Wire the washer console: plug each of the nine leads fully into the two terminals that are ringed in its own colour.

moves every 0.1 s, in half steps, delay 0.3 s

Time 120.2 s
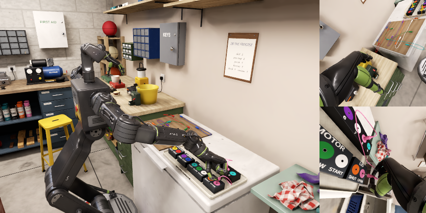C520 R570651434517582445596498527001t518535606i519556608m507545563r490543556l478542551e473584423 L412577658500600500400500499096t515512623i521394624m504394625r487393622l472396602e336582654

R503504503
R499500507
R495496512
R495494515
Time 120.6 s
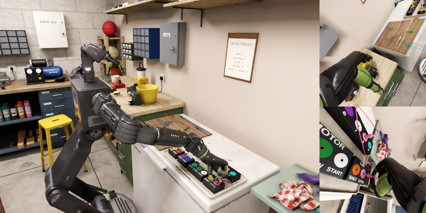C520 R571653433517582445596498527001t517535606i519556608m507545563r490543556l478542551e475585424 L412577658500600500400500499096t515512623i521394624m504394625r487393622l472396602e336582654

R494496519
R493498518
R494500513
R496502510
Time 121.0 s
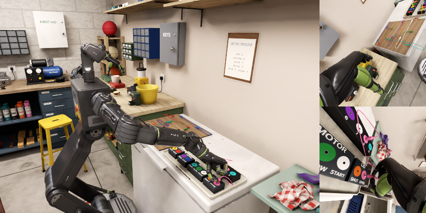C520 R570652436517582445596498527001t517535606i519556608m507545563r490543556l478542551e475585424 L412577658500600500400500499096t515512623i521394624m504394625r487393622l472396602e336582654

hold
hold
hold
R496502502t502512494i502488493
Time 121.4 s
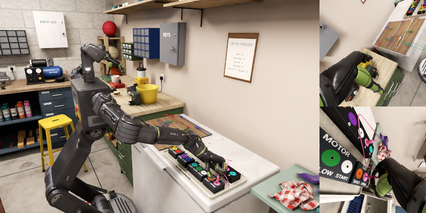C520 R570652438517582445596498527001t516534606i518556608m507545563r490543556l478542551e475585424 L412577658500600500400500499096t515512623i521394624m504394625r487393622l472396602e336582654

R495504503i503487492
R496506502
R497510500t503512494
R498512499i502486491
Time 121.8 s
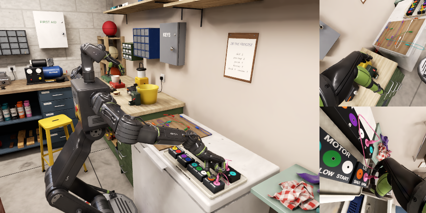C520 R569653439517582445596498527001t516535606i522556609m507545563r490543556l478542551e475585424 L412577658500600500400500499096t515512623i521394624m504394625r487393622l472396602e336582654

R498514499
hold
hold
hold
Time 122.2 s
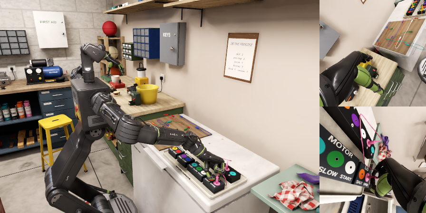C520 R569654439517582445596498527001t516535606i519556609m507545563r490543556l478542551e475586424 L412577658500600500400500499096t515512623i521394624m504394625r487393622l472396602e336582654

hold
R500500500
R501496498502500501500t502510495i501489493m500499502r500500501l500499501
R504488495512498505500t502504498i500497496m500498506r500497503l501497503
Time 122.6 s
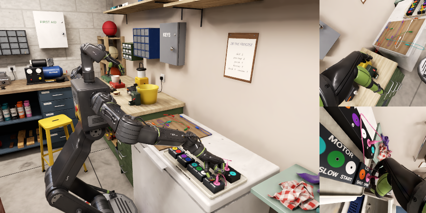C520 R569654439517582445596498527001t516535606i520556609m507545563r490543556l478542551e475586424 L412577658500600500400500499096t515512623i521394624m504394625r487393622l472396602e336582654

R502480491523498510500t502499500i499504498m500500508r500497506l501498507
R504472490529498512500t501497500i500506499m500499510r500498508l501498507
R504470490529496509500i499506500m500500504
R502482491517498504500i499503500m499500504
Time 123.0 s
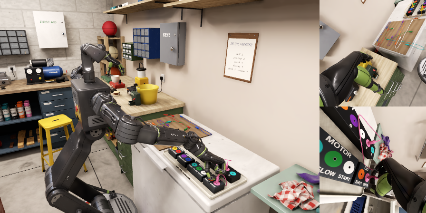C520 R569654439515586450596499528001t517535606i519557608m507544566r490541558l478540553e475585424 L412577658500600500400500499096t515512623i521394624m504394625r487393622l472396602e336583654

R500492497506500502500r500500502l500500501
Ri500499500m500500502
R502500501500500500500
hold
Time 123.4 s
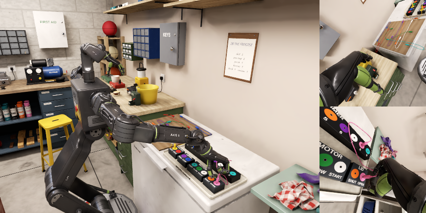C520 R570649437511593465595500530006t518532606i518563608m506544574r490540565l479539559e473584423 L412577658500600500400500499096t515512623i521394624m504394625r487393622l472396602e336582654

hold
R497498500
hold
Rt500505500i501495500
R496500502
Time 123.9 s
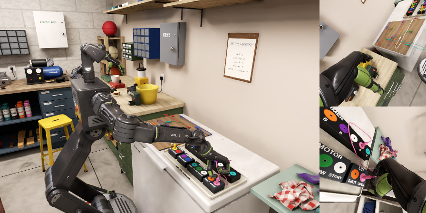C520 R570650438511593466595500530006t518532606i518562608m506543575r490540566l479539559e473584423 L412577658500600500400500499096t515512623i521394624m504394625r487393622l472396602e336582654

Ri501495500
R499500502i500495500
R499500502i500495500
R499502502t499496500i500495500
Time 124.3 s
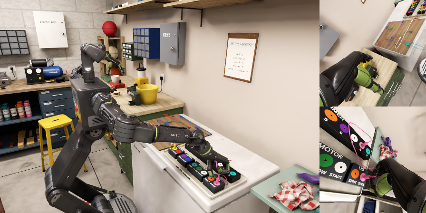C520 R570650438511593466595500530001t518535606i519558608m506544575r490540566l479539559e472584423 L412577658500600500400500499096t515512623i521394624m504394625r487393622l472396602e336582654

R499506502t500498500i500499500m500500499
R500514500t500506497i501494496m500500498r500501498l500500499
R498524499t501513494i502490494m500500497r500500497l501500497
R498530499t502516492i503487492m500500497
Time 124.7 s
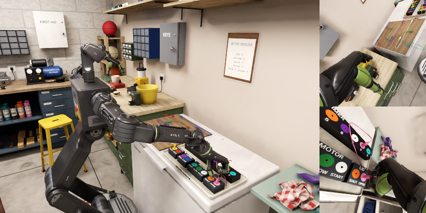C520 R569650438511593466595500530000t518536606i519554608m506544575r490540566l479539559e472584423 L412577658500600500400500499096t515512623i521394624m504394625r487393622l472396602e336582654

R498536499m500500497r500500497l501501497
R500534497t503516491m500500497r500500497l501500497
R497540497m500500497r500500497
R498542496m500500497r500500497l500500498
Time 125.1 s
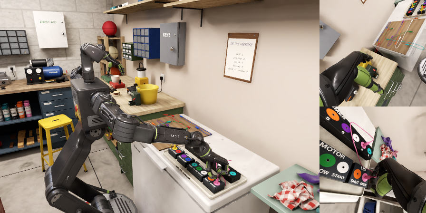C520 R570652438512593466595499530000t517535606i519553607m507544572r490540564l479539557e473584423 L411578658500600500400500499096t515512623i521394624m504394625r487393622l472396602e336582654

R498544496
R500544497t503515493m500500497r499501497l500501498
R500546497
hold
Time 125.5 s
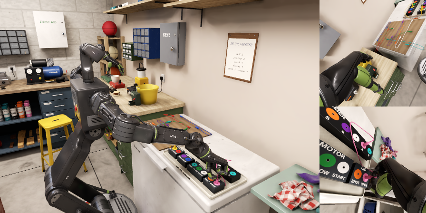C520 R570652438513593466596498529000t517536605i519553606m507544568r491540560l480539554e473584423 L411578658500600500400500499096t515512623i521394624m504394625r487393622l472396602e336582654

Rm500500497r500501499l500501499
hold
hold
Rm500501499r500501499l500501499
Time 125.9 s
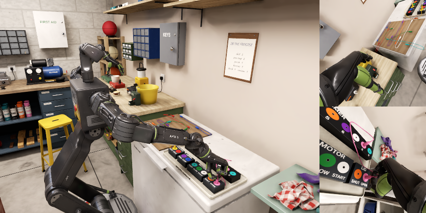C520 R570653438513593467596498529000t517536604i519554605m507544565r490540558l479540552e474584423 L411578658500600500400500499096t515512623i521394624m504394625r487393622l472396602e337582654

R500544497
R500528497t503512495i502490496m500500501r500501500l500500501
R500504497t502503499i500499500m500499505r500499502l500499503
R500490497t501495502i498509502m500498507r500499505l501498507
R498478499t501492503i498512502m499499510r500498508l500499505
R494466513t500491503i498512502r500499507
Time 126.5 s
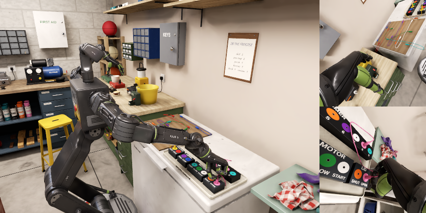C520 R570652438512594467596498530000t516536604i519554605m507545563r490542556l478542551e474584423 L411578658500600500400500499096t515512623i521394624m504394625r487393622l472396602e337582654

R489458531498500499500t500496500i499505500l500500502
R486442544500494500500i500501500
R484424547505484504500t500501499
R478428550509476505500l500500501
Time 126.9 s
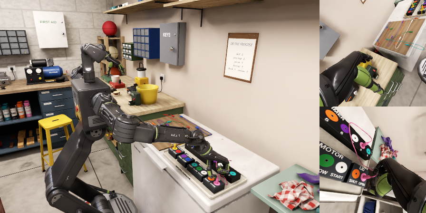C520 R569649439510593466595500530010t517529607i518565608m506543573r490540564l478540557e472583422 L412577658500600500400500499096t515512623i521394624m504394625r487393622l472396602e336583654

R473448556512470508500
R464470564513468509500
R459488573512468510500l501499501
R456498576511468509500
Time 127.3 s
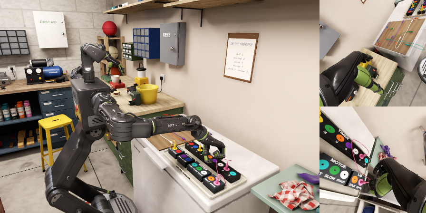C520 R565635449513594470592501540012t517528606i518566608m506543574r490540566l478540559e469581421 L412577658500600500400500499096t515512623i521394624m504394625r487393622l472396602e336582654

R455502577512468510500
R455502577512468510500
R455502577512468510500
R455500577511468512500
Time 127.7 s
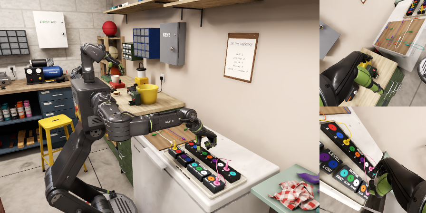C520 R557631464512597481579502561011t517528606i518566608m506543574r490540566l479539560e467580420 L412577658500600500400500499096t515512623i521394624m504394625r487393622l472396602e336582654

R456500578508466512500
R458500580507466514500
R456502578505468515500
R456502578505468515500
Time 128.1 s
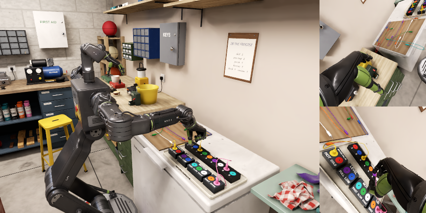C520 R546632481508599491562502579011t517528606i518566608m506543574r490540566l479539560e469581421 L412577658500600500400500499096t515512623i521394624m504394625r487393622l472396602e336582654

R456500578505468515500
R456500578505468515500
R456500578505468515500
R456502578505468515500e548518539
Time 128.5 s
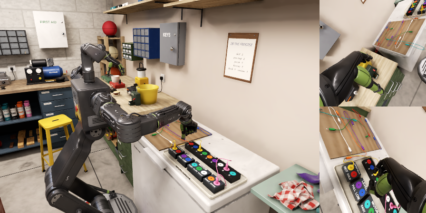C520 R536632499499600497540504592011t517528606i518566608m506543574r490540566l479539560e476584425 L412577658500600500400500499096t515512623i521394624m504394625r487393622l472396602e336582654

R456504578505468515500e550516546
R456510578504468514500e551518552
R457520577501468514500
R460528574498468514500
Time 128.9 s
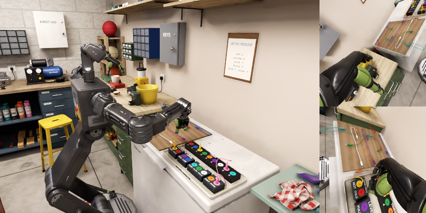C520 R526633516488599498515503599011t517528606i518566608m506543574r490540566l479539560e487589433 L412577658500600500400500499096t515512623i521394624m504394625r487393622l472396602e336582654

R460536571497468516500
R460540571498468514500
R460540571497468513500
R458540570495468515500
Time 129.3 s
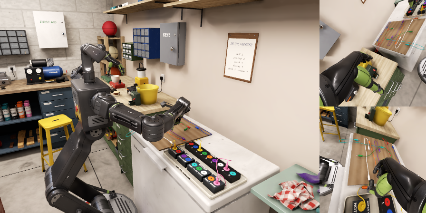C520 R517637533478597495490503599011t517528606i518566608m506543574r490540566l479539560e498594446 L412578658500600500400500499096t515512623i521394624m504394625r487393622l472396602e336583654

R458542570495468515500e528528593
R458548570497470513500
R459552573498474511500
R462552562499482507500
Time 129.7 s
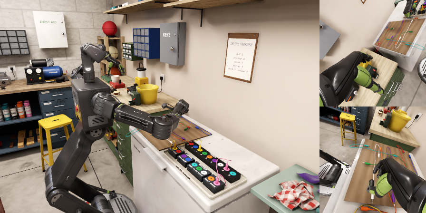C520 R508646549469594485466504594011t517528606i518566608m506543574r490540566l479539560e507602464 L412578658500600500400500499096t515512623i521394624m504394625r487393622l472396602e336583654

R471544546500490503500
R481532528
R488520516
R495510506
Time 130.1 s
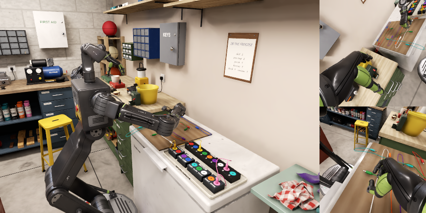C520 R499657564465591477448502585011t517528606i518566608m506543574r490540566l479539560e510609485 L412578659500600500400500499096t515512623i521394624m504394625r487393622l472396602e336583654

R497502500500500500500
hold
R500498497
hold
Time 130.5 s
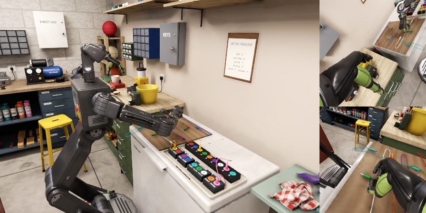C520 R496662569465591476447502584011t517528606i518566608m506543574r490540566l479539560e509612490 L412578658500600500400500499096t515512623i521394624m504394625r487393622l472396602e336583654

hold
hold
R500498494
hold
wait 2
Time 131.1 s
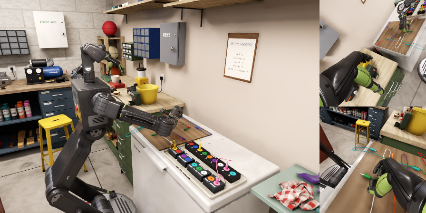C520 R496662569465591476446502584011t517528606i518566608m506543574r490540566l479539560e509612490 L412578658500600500400500499096t515512623i521394624m504394625r487393622l472396602e336583654

R493502496502502501500
R487508494502504501500
R485512493503504500500
R485516493503504500500
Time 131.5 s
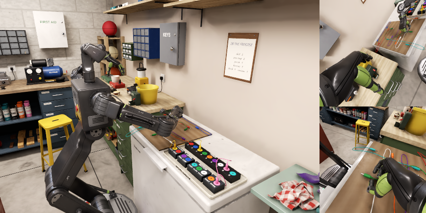C520 R496662569465591476447502585011t517528606i518566608m506543574r490540566l479539560e509612489 L412578658500600500400500499096t515512623i521394624m504394625r487393622l472396602e336583654

R491518495502504501500
R494514498
R497510497e500500503
R498508499
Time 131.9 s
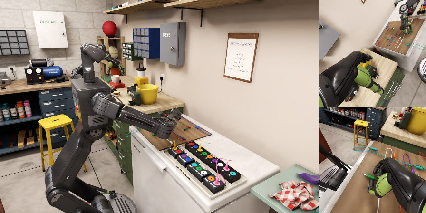C520 R493666568464591478449500586011t517528606i518566608m506543574r490540566l479539560e508614486 L412578658500600500400500499096t515512623i521394624m504394625r487393622l472396602e336583654

hold
hold
hold
R500498497t500505500i501495500
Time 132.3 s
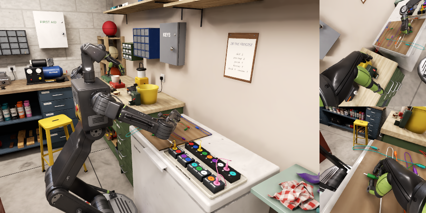C520 R492668568463591479450500586011t518528606i518566608m506543574r490540566l479539560e508615486 L412578659500600500400500499096t515512623i521394624m504394625r487393622l472396602e336582654

R501498498
Ri500495500
Ri500495500
Ri500495500
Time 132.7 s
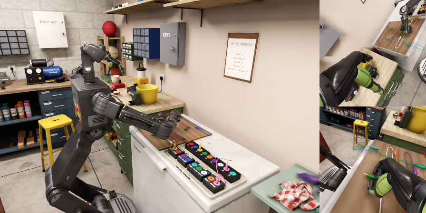C520 R493668568463591479450500586008t518530606i518563608m506543574r490540566l479539560e508615487 L412578659500600500400500499096t515512623i521394624m504394625r487393622l472396602e336582654

Rt500502500i501495500
Ri500499500
R500498497t500501499i500498499l500500499
Rt500503497i500496497m500500497r500500498l500500498
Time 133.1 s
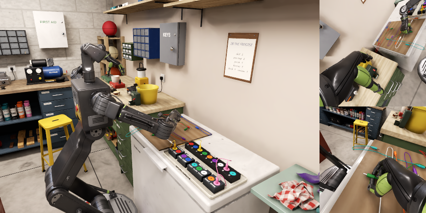C520 R493668568463591479450500586002t518533606i518558608m506543574r490540566l479539560e508615487 L412578659500600500400500499096t515512623i521394624m504394625r487393622l472396602e336582654

Rt500505497i501493496r500500497l501500497
Rm500500497
R498490499t501506498i502493497m500500497r500500497l501500497
R500468500t501507497i501493497m500500497r500500497
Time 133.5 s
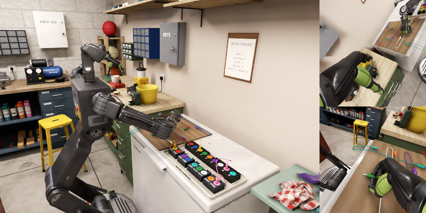C520 R493668568463591479450500586001t518534605i519557607m506543572r490540565l479539558e508615487 L412578658500600500400500499096t515512623i521394624m504394625r487393622l472396602e336582654

R506442502503502497500m500500497l500500498
R515416510504506493500t501508497i501493497m500500497r500500497l500500498
R521402515505510488500m500500497l500500498e515450497
R526398522507512485500m500500497r500501497l500501498e516444500
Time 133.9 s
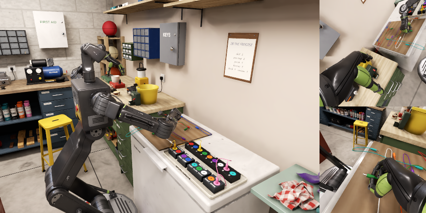C520 R493663568463591479450500586000t518535606i519556608m506543569r491540561l480539555e508614487 L412578659500600500400500499096t515512623i521394624m504394625r487393622l472396602e336582654

R527400524507512485500i501492496m501500497l500501498e513446503
R527400524507512485500
R531400519507514485500t501508496m500501498r499501499l500501499
R535400509509514484500
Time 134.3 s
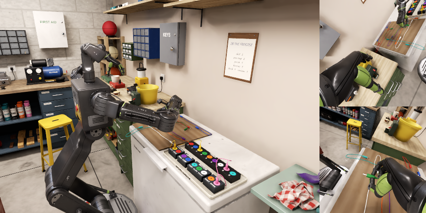C520 R498643573471595486456500590000t518535606i519556608m506543565r491540558l479540553e511604486 L412578658500600500400500499096t515512623i521394624m504394625r487393622l472396602e336582654

R541404493507514482500
R547412470507514482500m500501500r500502499l500501499
R552424449506514484500e498460453
R553442432504512483500e492466442
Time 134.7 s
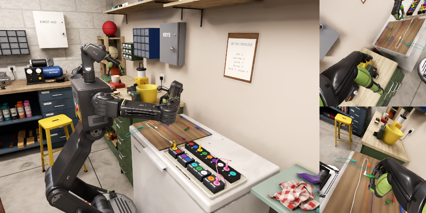C520 R506621577482598494466500594000t518535606i519556608m506544563r490541557l479541552e513593486 L412578659500600500400500499096t515512623i521394624m504394625r487393622l472396602e336583654

R552462418503512481500e485478429
R547488409503514481500
R541508403503514481500
R537518402502512483500
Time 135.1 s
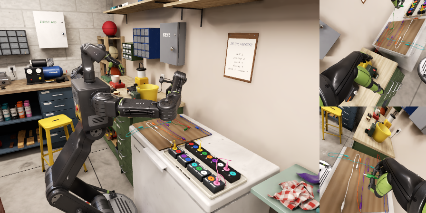C520 R518607565494600499476500597001t518535606i519556608m506545563r490543556l478542551e512585477 L412578658500600500400500499096t515512623i521394624m504394625r487393622l472396602e336582654

R537522402502512483500
R537522402503512484500
R537522402502512483500
R536524404502512483500
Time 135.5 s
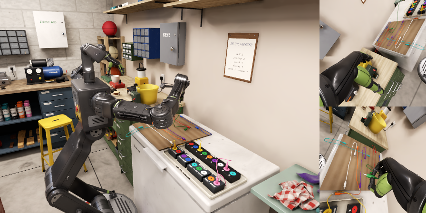C520 R528609545508600501486501599001t518535606i519556608m506545563r490543556l478542551e506585458 L412578658500600500400500499096t515512623i521394624m504394625r487393622l472396602e336583654

R536524404502512483500
R534524403499514483500
R534526403499514483500
R536528404499512483500
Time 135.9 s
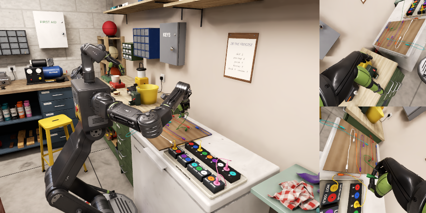C520 R536614524521598501495500600001t518535606i519556608m506545563r490543556l478542551e494587440 L412578658500600500400500499096t515512623i521394624m504394625r487393622l472396602e336583654

R536528407499512483500
R536528407499512483500
R534530405497512482500
R534530405497514482500
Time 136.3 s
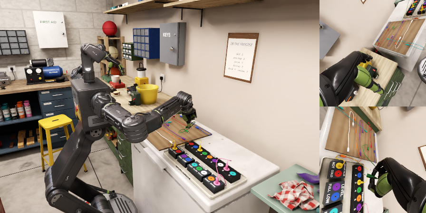C520 R545620503533594498505500600001t518535606i519556608m506545563r490543556l478542551e480586428 L412577658500600500400500499096t515512623i521394624m504394625r487393622l472396602e336583654

R534532408497514482500e460494479
R533540412497514482500
R530550420499512483500
R521566439498510487500
